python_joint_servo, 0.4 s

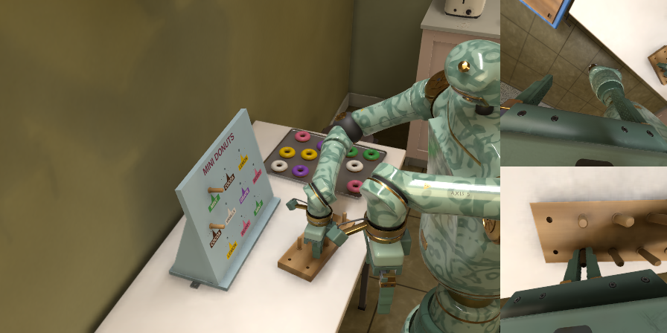R joints 60 28 -80 103 90 -108 130, 409 -95 40, 0 -1 -100, -39 -92 1, 10. L joints 11 133 6 113 164 -99 51, 359 386 434, 0 0 -100, 0 -100 0, 110. Torso joints 325. Base. Camera 567 1164 1279, 1 -80 -60, -100 1 -4
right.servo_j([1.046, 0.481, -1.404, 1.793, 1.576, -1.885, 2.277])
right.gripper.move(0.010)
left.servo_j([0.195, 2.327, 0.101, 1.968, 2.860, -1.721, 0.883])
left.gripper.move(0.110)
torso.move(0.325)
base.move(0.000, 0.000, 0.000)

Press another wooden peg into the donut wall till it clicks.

right.servo_j([1.118, 0.482, -1.420, 1.856, 1.617, -1.955, 2.371])
right.gripper.move(0.000)
